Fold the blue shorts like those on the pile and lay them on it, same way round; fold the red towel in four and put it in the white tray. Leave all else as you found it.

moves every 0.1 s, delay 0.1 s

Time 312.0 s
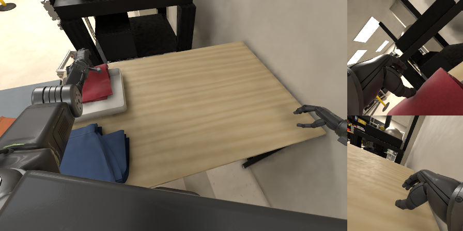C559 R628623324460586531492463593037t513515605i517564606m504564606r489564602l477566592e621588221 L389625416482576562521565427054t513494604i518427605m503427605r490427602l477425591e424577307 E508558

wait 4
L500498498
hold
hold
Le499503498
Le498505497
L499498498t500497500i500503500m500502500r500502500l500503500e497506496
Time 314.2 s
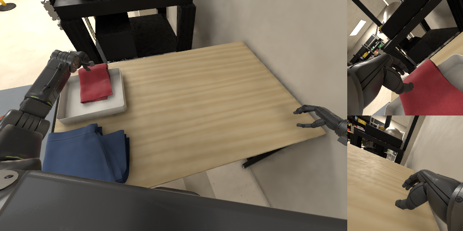C559 R628623324460586531492463592037t513515605i517564606m504564606r489564602l477566592e621588222 L394621396493597525526526407034t513484604i518437605m503436605r490436602l477434591e402584288 E508558

L506511473485500496500
L505514475487500496500
L504517479489500496500
L503520481490499497500
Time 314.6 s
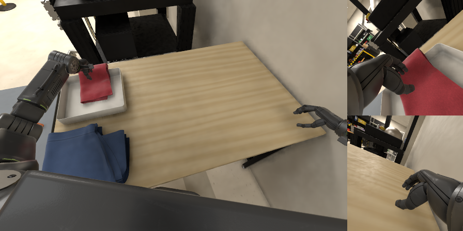C559 R628623324460586531492463593037t513515605i517564606m504564606r489564602l477566592e621588222 L397626387497599511526511404036t513485605i518437605m503436605r490436602l477434591e400583285 E508558

L502519485491499498500
L502515489493500498500
L501509493
hold
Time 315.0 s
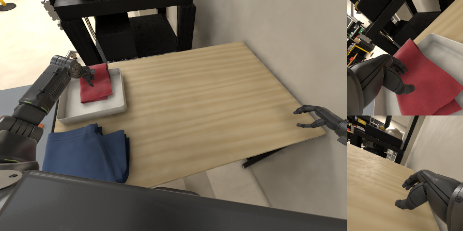C559 R628623324460586531492463593037t513515605i517564606m504564606r489564602l477566592e621588222 L398632382500600501527501404036t513485605i518437605m503436605r490436602l477434591e399584284 E508558

L500501498
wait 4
L499500500
hold
hold
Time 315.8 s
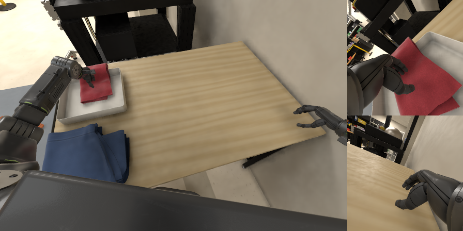C559 R628623324460586531492463592037t513515605i517564606m504564606r489564602l477566592e621588222 L398633382500600500527500404036t513485605i518437605m503436605r490436602l477434591e400585284 E508558

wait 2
L500501499
L500504499
L500506499
L500506499
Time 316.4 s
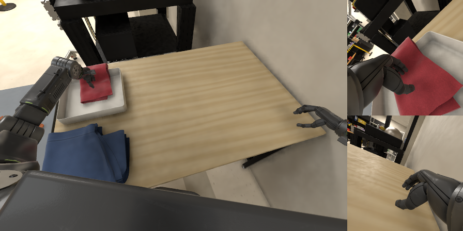C559 R628623324460586531492463592037t513515605i517564606m504564606r489564602l477566592e621588222 L398633382500600500527500404036t513485605i518437605m503436605r490436602l477434591e400585284 E508558

L500506499
L500507499
L500507499
L500507499
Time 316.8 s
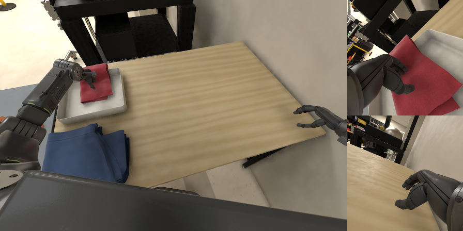C559 R628623324460586531492463592037t513515605i517564606m504564606r489564602l477566592e621588222 L398636382500600500527500404036t513485605i518437605m503436605r490436602l477434591e401586285 E508558

L500506499
L500506499
L500506499500499500500
L500507499
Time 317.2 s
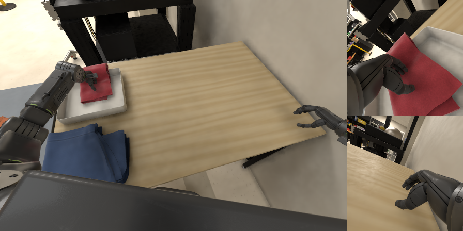C559 R628623324460586531492463593037t513515605i517564606m504564606r489564602l477566592e621588222 L398638382500600500527500404036t513485605i518437605m503436605r490436602l477434591e401587285 E508558

L500507499
L500507499
L500507499
L500499499
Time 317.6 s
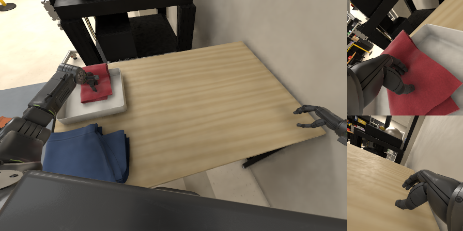C559 R628623324460586531492463592037t513515605i517564606m504564606r489564602l477566592e621588222 L398641382500600500528500404036t513485605i518437605m503436605r490436602l477434591e402587285 E508558

hold
hold
Lm500500501
Li500499501
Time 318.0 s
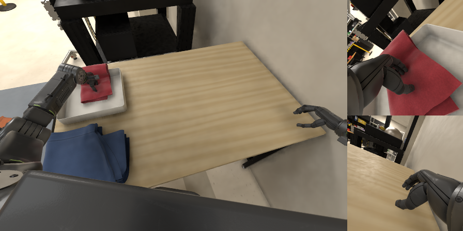C559 R628623324460586531492463593037t513515605i517564606m504564606r489564602l477566592e621588222 L398640382500600500528500404036t512485605i518437605m503437605r490436602l477434591e402587285 E508558

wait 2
L500500498i500499500
L500501496
L501501494m500499500
L501500492t500501499
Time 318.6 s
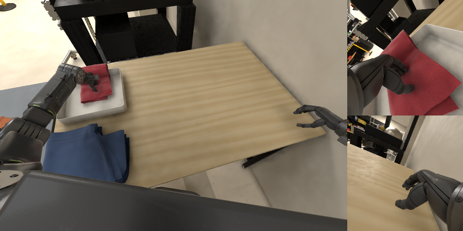C559 R628623324460586531492463593037t513515605i517564606m504564606r489564602l477566592e621588222 L398640382500600500528500404035t513484605i518436606m503436606r490435602l477434591e402588284 E508558

L502500490i500499499
L502501490
L502501490500500500500t500502500m500500499
L502501490m500501499
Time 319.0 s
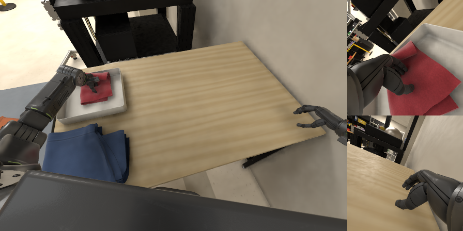C559 R628623324460586531492463592037t513515605i517564606m504564606r489564602l477566592e621588222 L399640379500600500528500404036t513484604i518435605m503435606r490435602l477434591e400588282 E508558

L502500491t500502501i500501501
L501501491t500498500i500501500r500504500l500504500
L501500493500501500500t501492500i500504500m500502500r500505500
L501501494t501487498i500506499m500504500r500505500l500504500
